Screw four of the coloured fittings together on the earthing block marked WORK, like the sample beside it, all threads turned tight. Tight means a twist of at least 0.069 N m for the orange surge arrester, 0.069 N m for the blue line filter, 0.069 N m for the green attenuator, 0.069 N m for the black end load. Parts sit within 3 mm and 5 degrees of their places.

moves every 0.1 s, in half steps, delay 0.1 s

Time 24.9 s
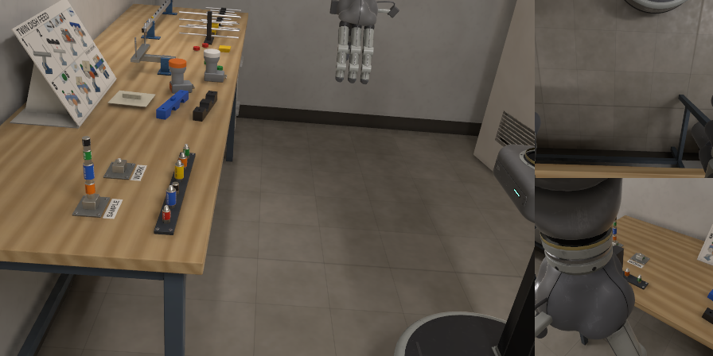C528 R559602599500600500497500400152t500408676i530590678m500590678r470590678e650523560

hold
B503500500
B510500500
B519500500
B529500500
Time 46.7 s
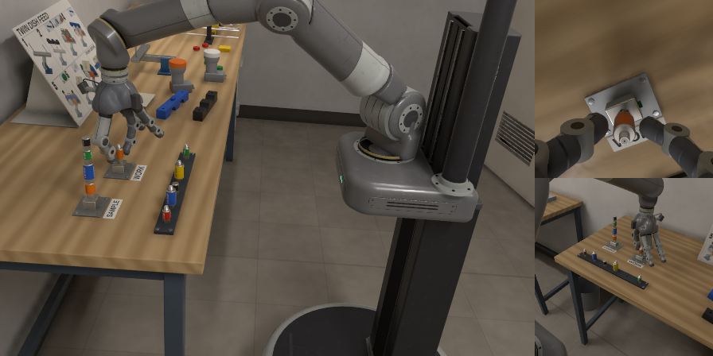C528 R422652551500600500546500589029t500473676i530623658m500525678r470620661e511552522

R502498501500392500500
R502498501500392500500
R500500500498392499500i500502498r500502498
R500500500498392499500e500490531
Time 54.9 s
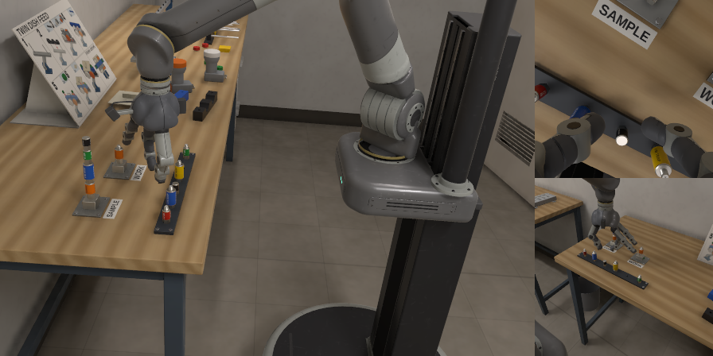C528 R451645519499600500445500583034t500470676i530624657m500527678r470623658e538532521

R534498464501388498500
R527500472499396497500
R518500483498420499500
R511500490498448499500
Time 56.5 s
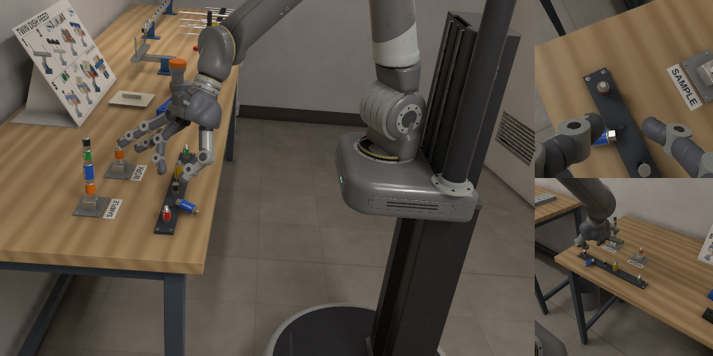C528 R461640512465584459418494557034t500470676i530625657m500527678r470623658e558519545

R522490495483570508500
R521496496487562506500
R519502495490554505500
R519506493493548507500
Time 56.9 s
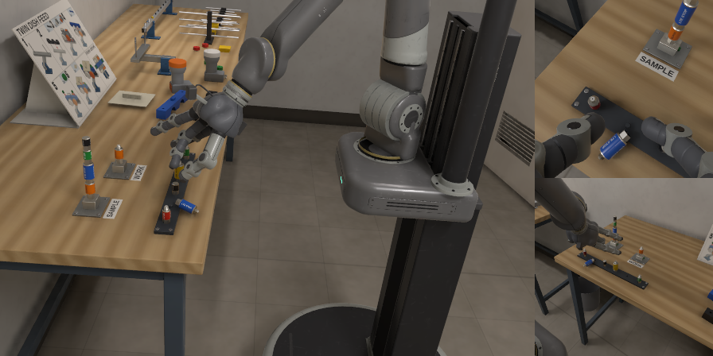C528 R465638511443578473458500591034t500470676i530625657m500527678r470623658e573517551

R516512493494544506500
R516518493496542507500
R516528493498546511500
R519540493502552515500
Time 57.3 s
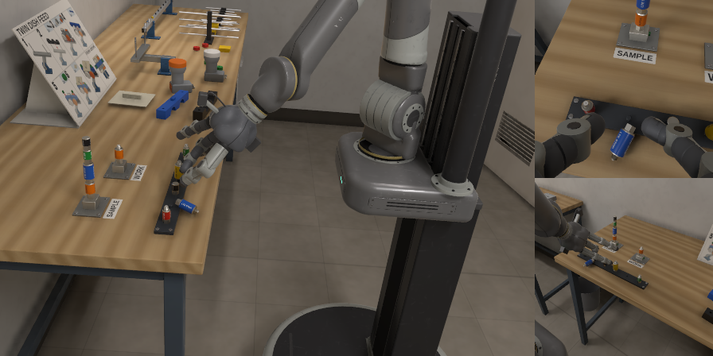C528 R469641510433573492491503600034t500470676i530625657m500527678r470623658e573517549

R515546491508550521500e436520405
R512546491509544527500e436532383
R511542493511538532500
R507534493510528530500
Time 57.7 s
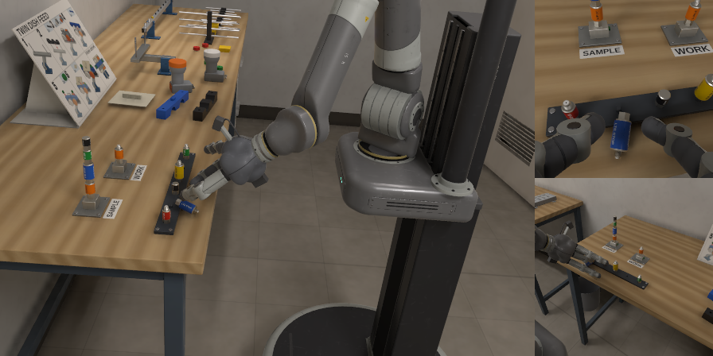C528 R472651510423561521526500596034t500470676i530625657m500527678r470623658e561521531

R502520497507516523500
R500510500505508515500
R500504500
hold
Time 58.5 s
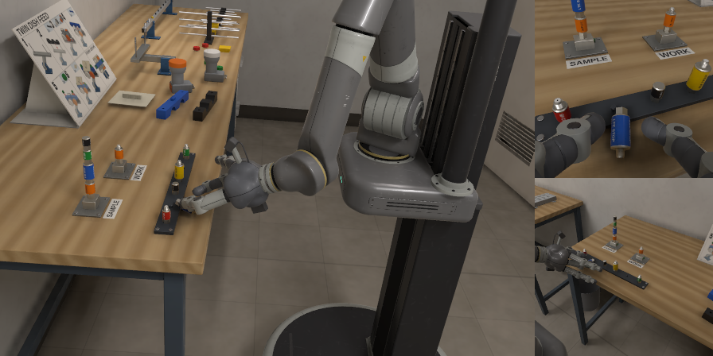C528 R472656509417547532536500593034t500470676i530625657m500527678r470623658e554530511

R501520503501494503500
R501520503
R500516500
R500512500
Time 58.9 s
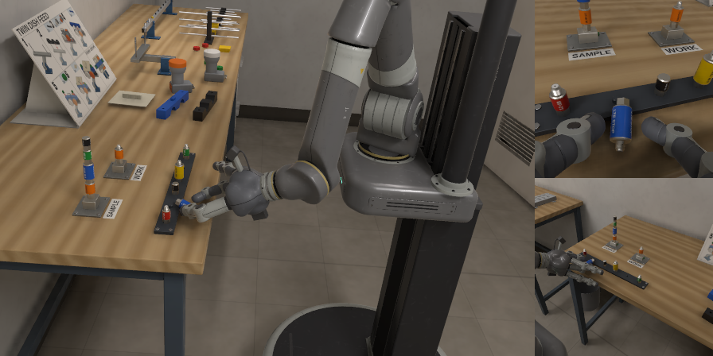C528 R472660509416545529533500595034t500470676i530625657m500527678r470623658e551533506

R500508500
R500504500
hold
Rt500504500m500496500
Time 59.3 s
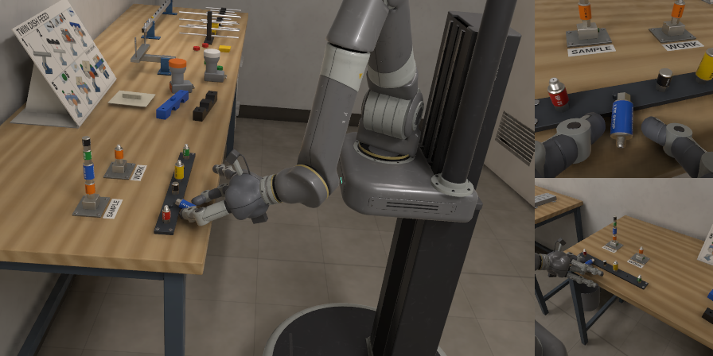C528 R472661509416545529533500595034t500470676i530625657m500527678r470623658e550535505

Rt500505500m500495500
Rm500495500
Rt500505500m500495500
Rt500505500m500495500
Rm500495500
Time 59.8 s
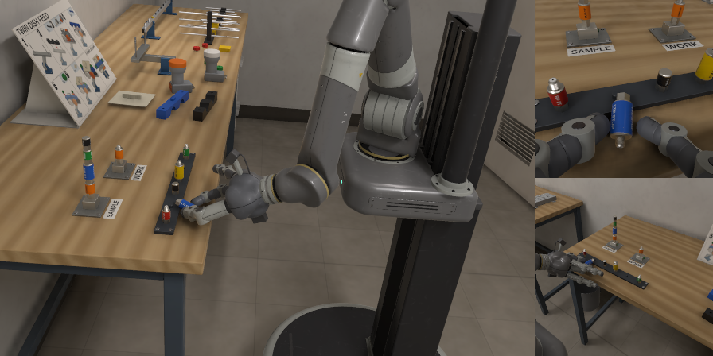C528 R472661509416545529533500595024t500475676i530625657m500522678r470623658e550535505

Rt500505500m500495500
Rt500501500m500498499
Rt500503499i500496503m500494498r500499500
Ri500493506m500494497r500496503
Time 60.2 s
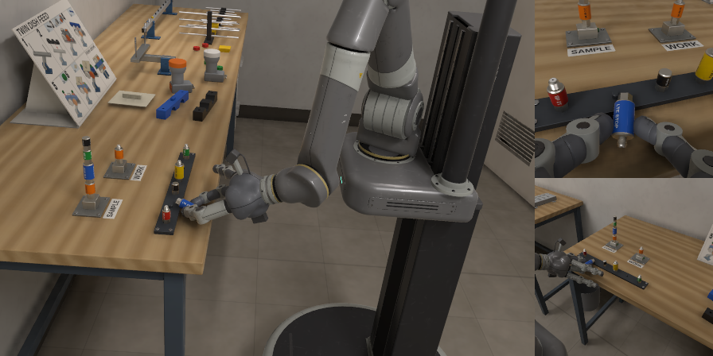C528 R473661509416545529533500595017t500478676i530625657m500519679r470623658e550534505

Rt500504499i500492506m500493498r500494505
Ri500493506r500497503
Ri500492506r500499501
Ri500493505
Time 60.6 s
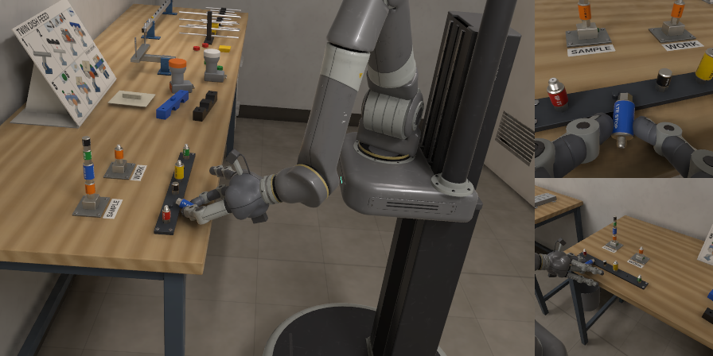C528 R472661509416545529533500595016t500478676i530617663m500518678r470615666e550535505

Ri500492505r500499501
Rt500505498i500493504m500492497
R500496500t500507497i500492505m500490496r500497502
R500492500i500492504m500489496r500496503
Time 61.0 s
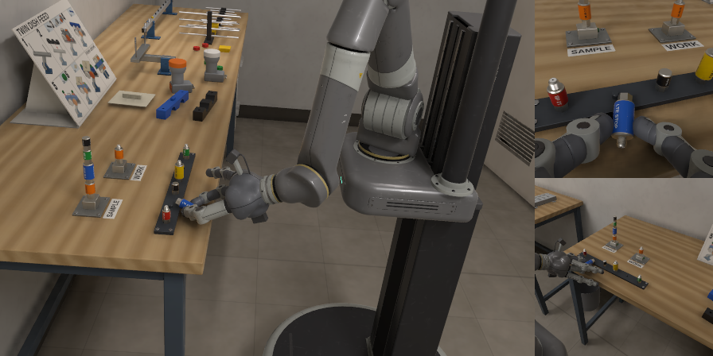C528 R472661509416545529533500595016t500478676i530608669m500518678r470614666e550535505

R500486500t500507498i500492504r500496503
R500480500i500493504r500495503
R499476502502498497500i500495503r500497502
R499472502504494493500
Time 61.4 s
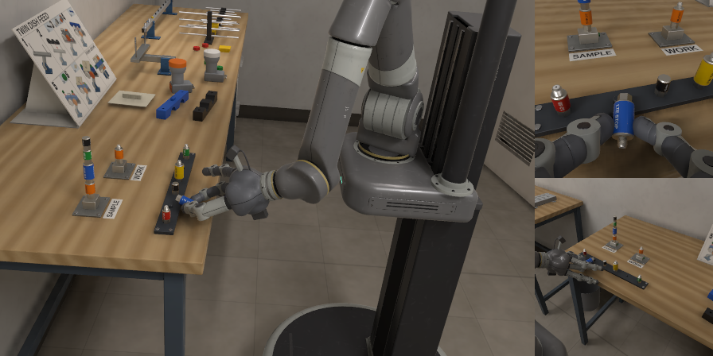C528 R472659509416545529532500595015t500479676i530599674m500518678r470610669e552532507

R499464502507490485500i500497501r500496502
R496458502510484480500r500497502
R489452503514476478500
R481448505515470476500r500497502
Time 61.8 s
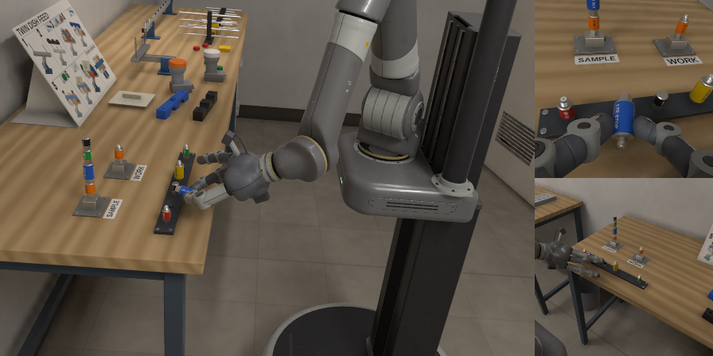C528 R472651509418552525525492597015t500479676i530595676m500518678r470605672e557525520

R471446506515464479500r500499501
R461446507519456481500
R452450513524452487500
R444456522527450491500r500503498
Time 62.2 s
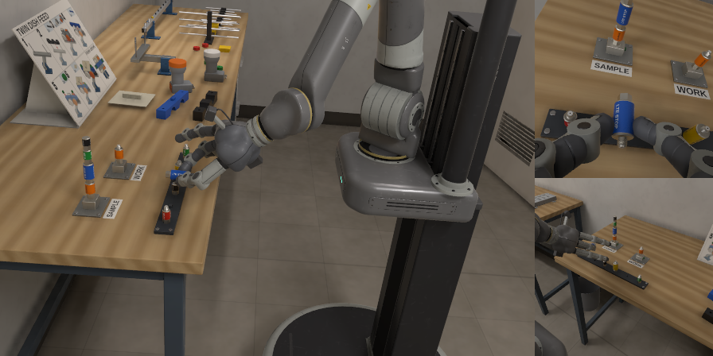C528 R466640510423563511495478597015t500479676i530594676m500518678r470605672e567518540

R439468538529450494500
R436476550531450495500
R443484554531456495500
R450492551528464496500
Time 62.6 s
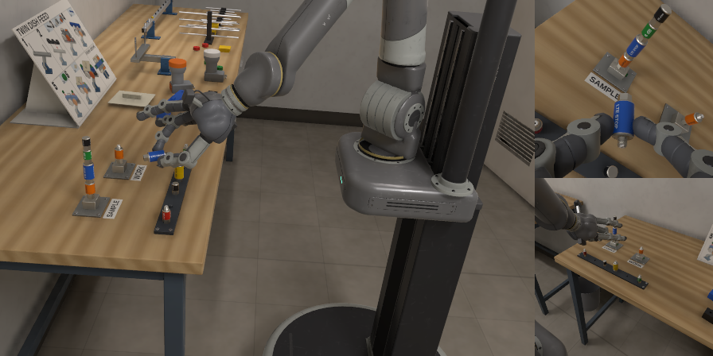C528 R453633517425567496459459581015t500479676i530594676m500518678r470607671e569517547

R455496547525468497500
R460498546524470496500
R467500543524474496500
R468498541524474496500
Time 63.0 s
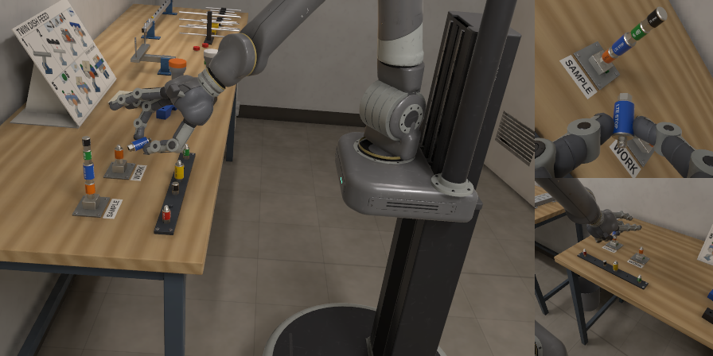C528 R443632528430571491438446558015t500479676i530594676m500518678r470608670e565518547

R467498538522472495500
R462498543529468492500
R459498548537462490500
R460498546542458488500
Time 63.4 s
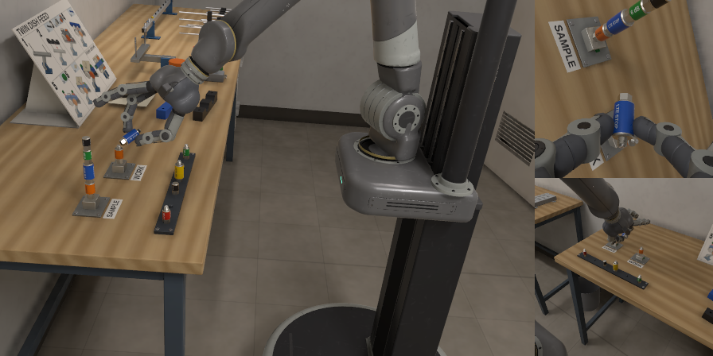C528 R435631537436576490426441531015t500479676i530594676m500518678r470608670e558519547

R463500545546460486500
R468502537552460485500
R472502527557460483500
R478504517563462482500
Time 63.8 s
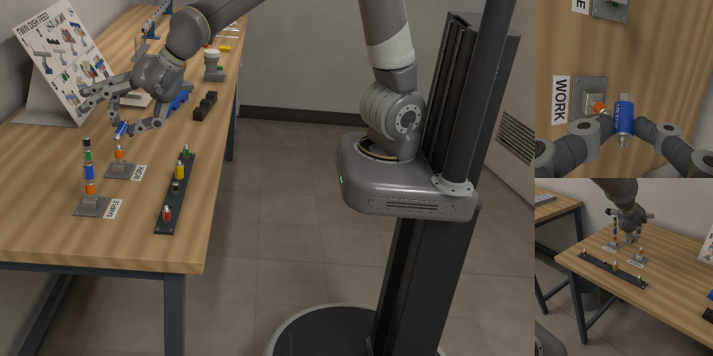C528 R427632547446584499417447485015t500479676i530594676m500518678r470608670e549522543

R484504511568462481500
R490504501569464483500
R496504495566468489500
R500502493554476493500
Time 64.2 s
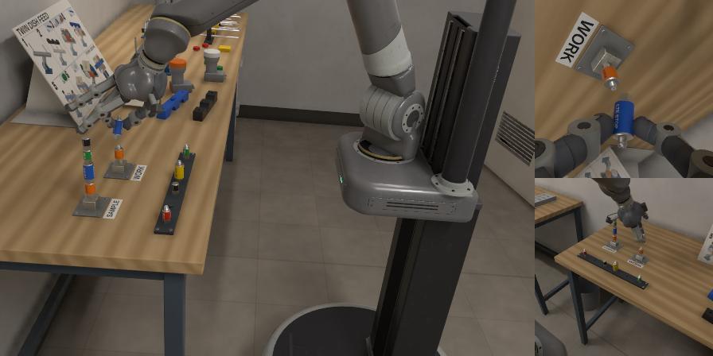C528 R424633550455585527423478441015t500479676i530594676m500518678r470608670e542527530

R501500491536484499500
R500502496519492500500
hold
R500502500502500501500
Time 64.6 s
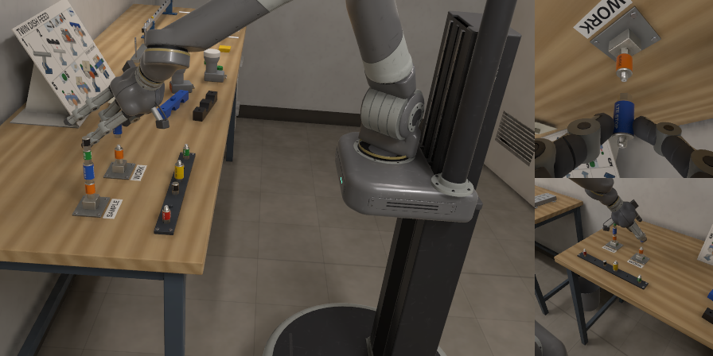C528 R424633550453576544431500427015t500479676i530594676m500518678r470608670e542531519

hold
hold
R503506499
R502514501
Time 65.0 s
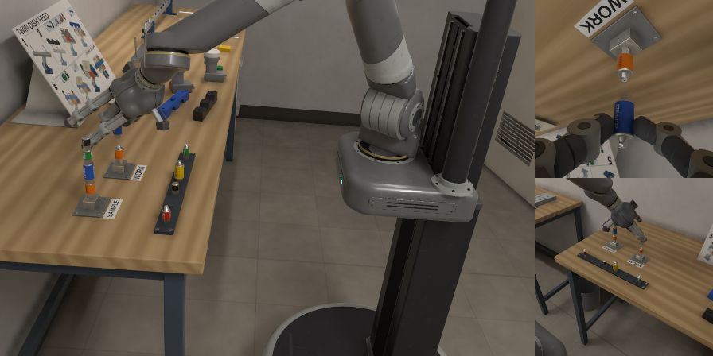C528 R423633550452576545431500427015t500479676i530594676m500518678r470608670e542531518

R502518501
R502518501
R501516498
R501512498
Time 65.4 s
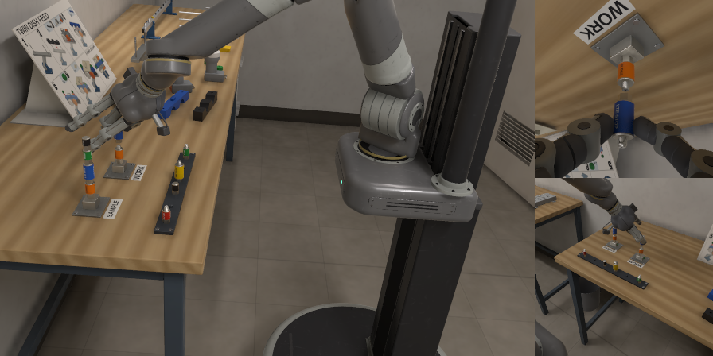C528 R424636550452576545431500427015t500479676i530594676m500518678r470608670e541532517

R500510500
R500508500
R500506500
R500506500
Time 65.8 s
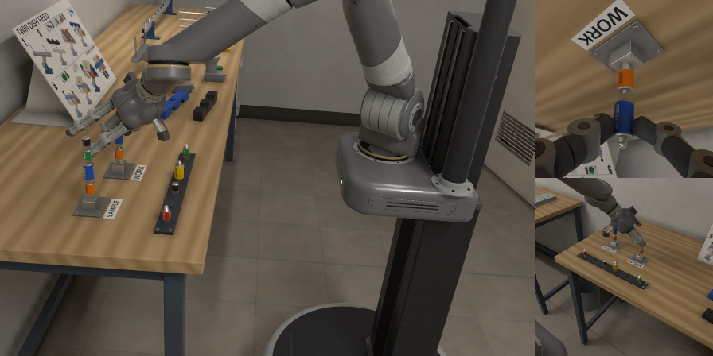C528 R424639550452576545431500427015t500479676i530594676m500518678r470608670e540533516

hold
hold
R502500501t500505498m500492497r500499500
R502500501499498497500t500502499m500497499
R501500503496492495500t500499500m500501500r500501500
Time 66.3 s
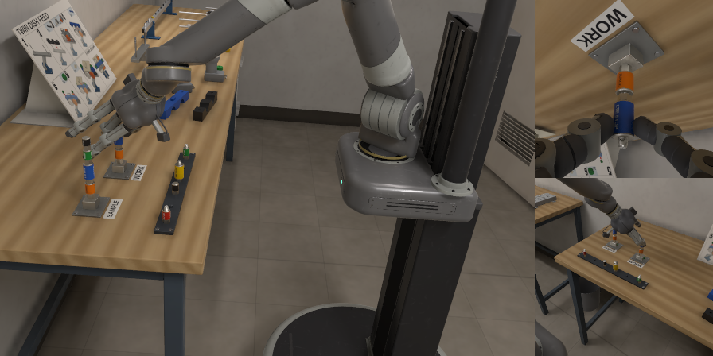C528 R424639550452575545431500427015t500479676i530594676m500518678r470607671e540533516

R501500503492486490500t500497500m500502500
R500500504489478484500t500496500m500503500r500501500e495480558
R499500506486474480500t500495500m500504500
R496498507485470479500t500494500i500514493m500507500r500507495
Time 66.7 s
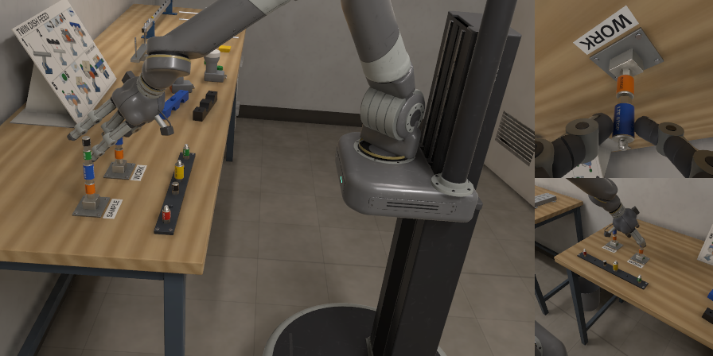C528 R424640550454581536439501420020t500477676i530594676m500521678r470609670e539530524

R496496507485468479500i500517491r500507494
R496498507486468477500i500521488
R495498504487468476500i500518488m500501500r500512490
R495500504490460475500i500513490r500513489
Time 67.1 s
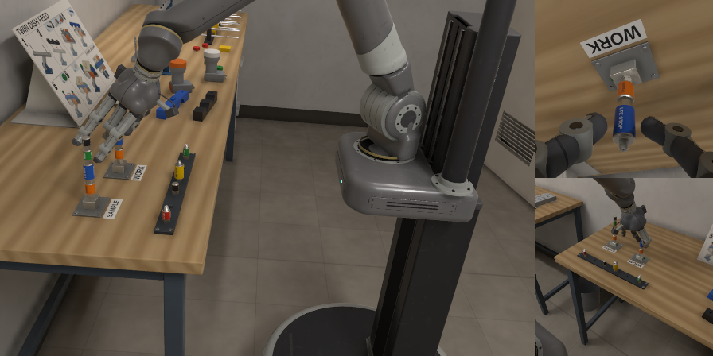C528 R424640551462591518460501409032t500472676i530611668m500527678r470611668e536528539

R495500504492450474500i500507494
R495500504494442475500i500504496r500507494
R495502504499436478500r500506494
R495502504502430482500i500503497r500503497
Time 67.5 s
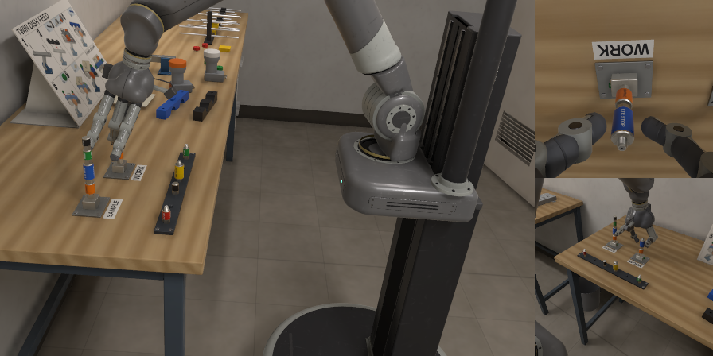C528 R423640551477597502495501400032t500471676i530622659m500527678r470619662e529531549

R496500502502428485500i500503497r500505496
R496502502504428486500i500503497
R497502501507428488500i500503497r500505496e469524509
R496502500509432489500r500505496
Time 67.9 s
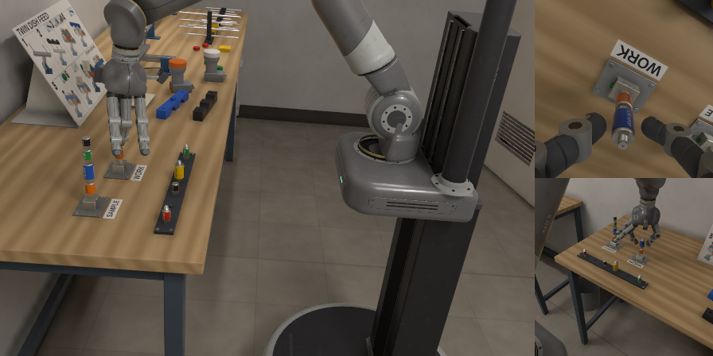C528 R423640551490599495548500412032t500471676i530621661m500527678r470621661e522536555

R498502499508440491500i500503497r500503497
R499502502507452493500
R500500500505468496500
R499500497504480498500t500505500i500506495m500494500r500502498
